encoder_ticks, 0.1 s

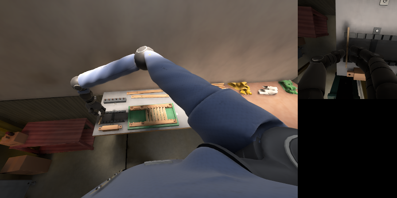R joints 84 -6 -108 80 -69 -4 -84, 682 283 70, 2 5 -100, -17 -98 -5, 12, tips 0 -18 176, 15 16 178, -15 16 178. Torso joints 926. Base. Head -15 50. Camera 133 -21 836, 61 -17 -77, -26 -97 0
3004,1975,823,2953,1257,2003,1097,12,0,-18,176,15,16,178,-15,16,178,926,0,0,2048,1876,2622

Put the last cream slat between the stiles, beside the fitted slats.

3002,1975,821,2952,1259,2001,1096,11,0,-18,176,15,17,178,-15,16,178,926,0,0,2048,1876,2622
